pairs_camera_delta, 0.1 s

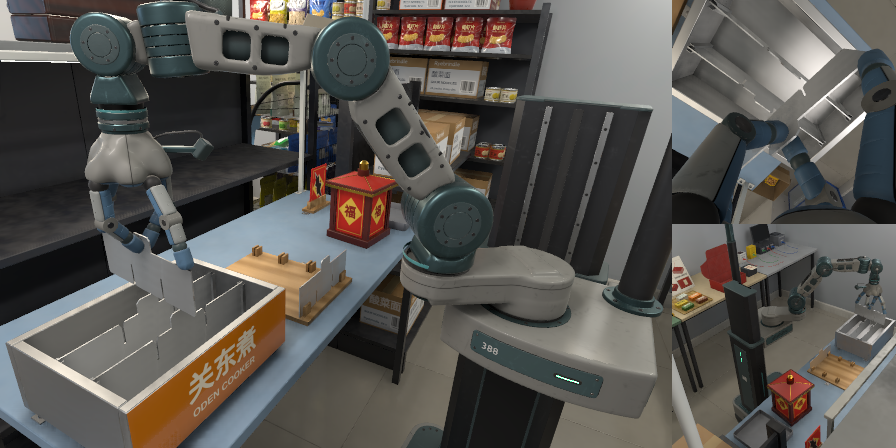R -284 24 599, -4 93 37, -55 29 -78, 0, tips 0 -7 156, 98 0 156, 0 7 156, -98 0 156. Base. Camera 521, 5 -93 -37

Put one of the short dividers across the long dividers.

position x=-10 y=+28 z=-17 rotation rx=-0.1 ry=-5.2 rz=-1.7 thumb thumb_x=+0 thumb_y=+25 thumb_z=-20 index index_x=+0 index_y=+0 index_z=+0 middle middle_x=+0 middle_y=-38 middle_z=-34 ring ring_x=+0 ring_y=+0 ring_z=+0 | base forward=+0 left=+0 turn_left=+0.0
